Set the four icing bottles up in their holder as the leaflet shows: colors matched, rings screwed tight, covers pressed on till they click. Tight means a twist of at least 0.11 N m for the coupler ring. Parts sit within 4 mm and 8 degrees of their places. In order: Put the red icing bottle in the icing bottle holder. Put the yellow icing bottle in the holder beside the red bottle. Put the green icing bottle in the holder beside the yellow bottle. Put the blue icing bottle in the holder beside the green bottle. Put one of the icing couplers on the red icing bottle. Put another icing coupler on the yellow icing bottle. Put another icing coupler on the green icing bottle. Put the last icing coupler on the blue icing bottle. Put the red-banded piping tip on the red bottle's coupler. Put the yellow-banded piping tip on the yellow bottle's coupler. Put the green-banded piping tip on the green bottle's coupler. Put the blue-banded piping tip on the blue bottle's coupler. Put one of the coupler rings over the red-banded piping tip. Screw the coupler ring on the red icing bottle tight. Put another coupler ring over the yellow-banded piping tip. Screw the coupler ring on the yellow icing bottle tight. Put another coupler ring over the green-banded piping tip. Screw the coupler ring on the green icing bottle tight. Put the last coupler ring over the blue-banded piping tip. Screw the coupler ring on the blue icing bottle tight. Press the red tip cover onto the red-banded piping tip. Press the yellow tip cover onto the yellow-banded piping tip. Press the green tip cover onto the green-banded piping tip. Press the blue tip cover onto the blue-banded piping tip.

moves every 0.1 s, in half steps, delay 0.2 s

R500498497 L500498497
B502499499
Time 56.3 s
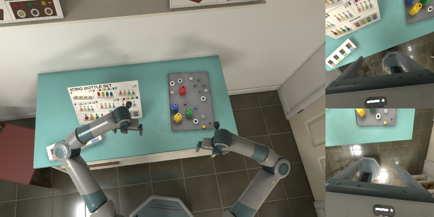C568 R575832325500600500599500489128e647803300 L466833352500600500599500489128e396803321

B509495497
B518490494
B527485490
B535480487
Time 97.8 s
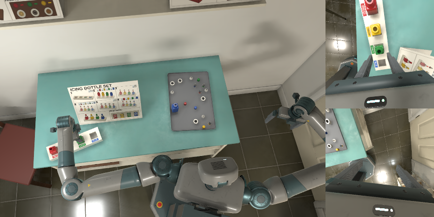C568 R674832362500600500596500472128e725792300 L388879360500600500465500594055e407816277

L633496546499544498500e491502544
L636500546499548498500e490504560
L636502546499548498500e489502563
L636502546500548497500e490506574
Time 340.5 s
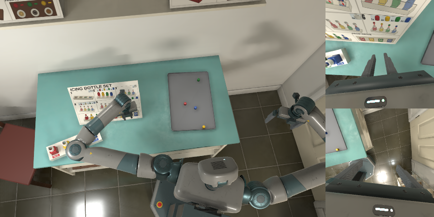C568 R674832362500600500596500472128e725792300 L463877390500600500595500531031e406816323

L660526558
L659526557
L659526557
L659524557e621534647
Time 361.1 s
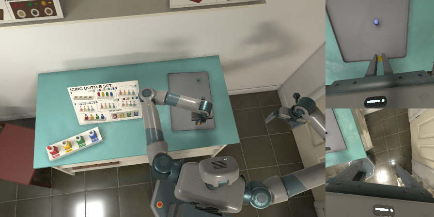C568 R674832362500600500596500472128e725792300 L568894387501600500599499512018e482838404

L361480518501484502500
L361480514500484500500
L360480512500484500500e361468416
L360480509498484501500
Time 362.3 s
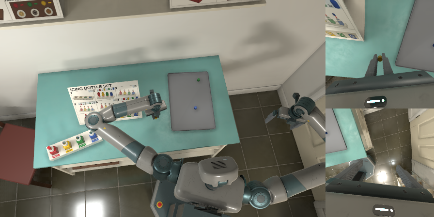C568 R674832362500600500596500472128e725792300 L500884392501600500592499538018e421825360

L362478485500482503500
L361478481500484503500
L363480477500484503500e469474384
L364478474501484502500
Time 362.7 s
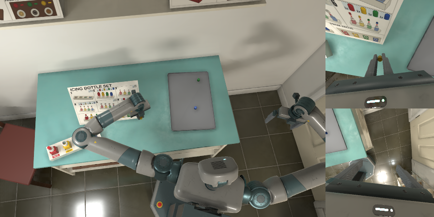C568 R674832362500600500596500472128e725792300 L473881390500600500587500549018e408817332

L364478471500484500500
L365478468500484500500
L365480466501482502500
L365480463500482503500e497486412
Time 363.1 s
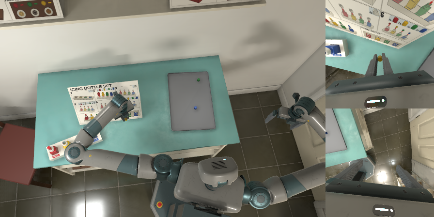C568 R674832362500600500596500472128e725792300 L453878387500600500583500555018e405814316

L366478460500482503500e501490420
L367478459500484503500e502492426
L368478456501484502500e504492432
L368480453501484502500
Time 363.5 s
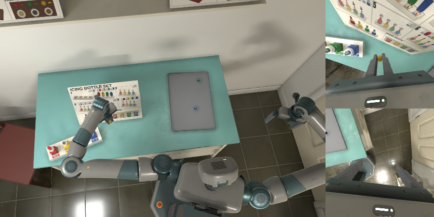C568 R674832362500600500596500472128e725792300 L430875381501600500577500564018e404811300

L369478450501484502500
L371478446500484503500
L372478445500484503500e507492462
L376478443500484503500e506494468
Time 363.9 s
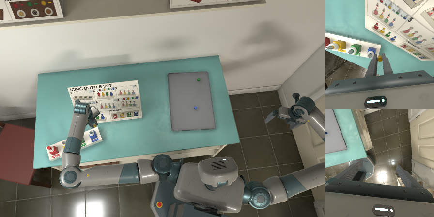C568 R674832362500600500596500472128e725792300 L404871373501600500570499571018e405808287

L374480441500484503500e505496474
L376480437500484503500e503498483
L378484436500486503500
L386494437
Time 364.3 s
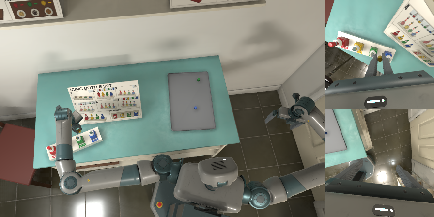C568 R674832362500600500596500472128e725792300 L382868364501600500563500578018e406808282

L401504444500494503500
L430516460
L459522475
L482518489
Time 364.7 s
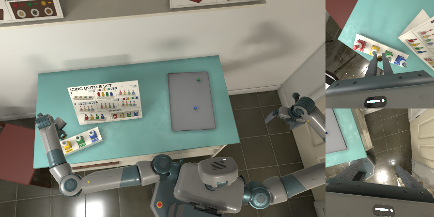C568 R674832362500600500596500472128e725792300 L365867355500600500559500581018e407808281

L494508495500500500500
hold
L502498499
hold
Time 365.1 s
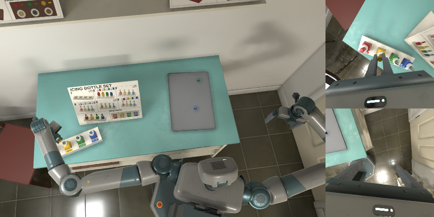C568 R674832362500600500596500472128e725792300 L360870352500600500558500581018e406808281

hold
hold
hold
L506496498
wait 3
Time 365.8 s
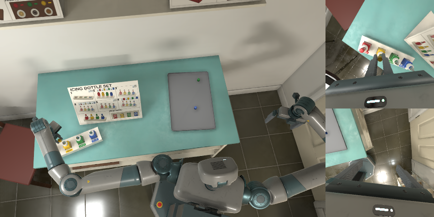C568 R674832362500600500596500472128e725792300 L360870352500600500558500581018e406808281

hold
L506510495
L512520493
L514528492
L511530492
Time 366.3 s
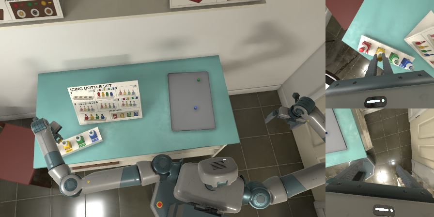C568 R674832362500600500596500472128e725792300 L361871352500600500558500581018e407808281

L508528494e500518493
L504524495e499518496
L500520497e500510497
L500516497e500506500
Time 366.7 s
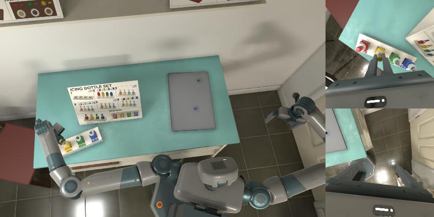C568 R674832362500600500596500472128e725792300 L362877351500600500558500581018e407810279

L500516497
L500520497
L500522497
L500518497
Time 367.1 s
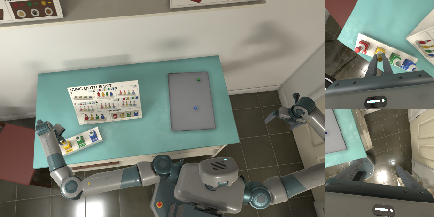C568 R674832362500600500596500472128e725792300 L362878351500600500558500581018e407811278

L500512497
L500506497
L500502497
L500498497
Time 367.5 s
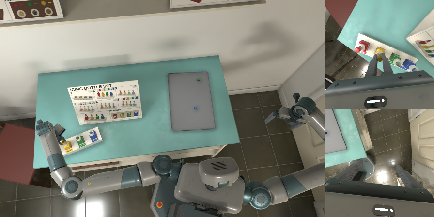C568 R674832362500600500596500472128e725792300 L362879351500600500558500581018e407811278

hold
hold
hold
L500494497
L500490497
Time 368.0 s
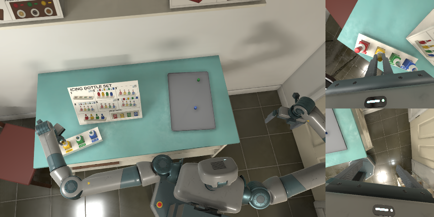C568 R674832362500600500596500472128e725792300 L362878351500600500558500581018e407811278

hold
hold
hold
hold
L503500498
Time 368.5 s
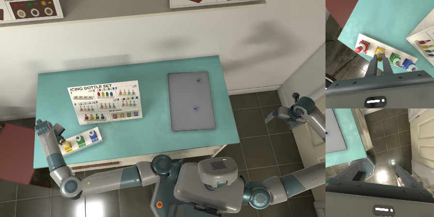C568 R674832362500600500596500472128e725792300 L362878351500600500558500581018e407811278

L503504498500500500512
L502504499
L500502497
hold
L500496497
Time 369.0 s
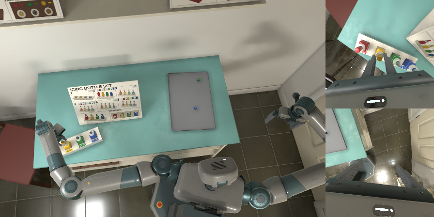C568 R674832362500600500596500472128e725792300 L362878351500600500558500581030e407811278

L500482497
L504464499
L516446501
L535438507500502500500e502486496
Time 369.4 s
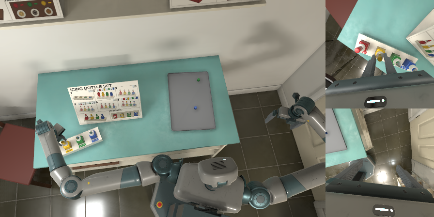C568 R674832362500600500596500472128e725792300 L362878351500600500558500581030e407811278

L573448518
L607468530500504500500
L637490540500504500500
L651504545500506500500e500502500
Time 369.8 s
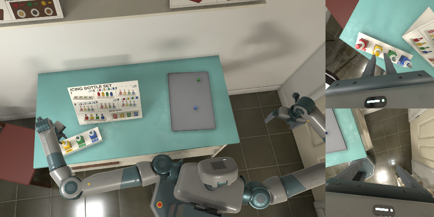C568 R674832362500600500596500472128e725792300 L370868353500600500559500581030e407807277

L657512548502506499500e497506512
L658516549500508497500e493508528
L658518552500508497500e489508543
L659518557500508497500e486510562
